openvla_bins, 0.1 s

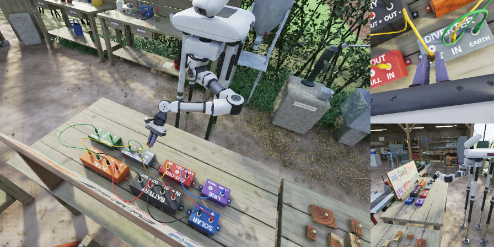R -192 111 916, -40 90 17, -82 -43 38, 12. Base. Camera 854, 9 -70 -71

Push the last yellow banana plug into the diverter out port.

125 133 125 123 117 126 1 128 128 128
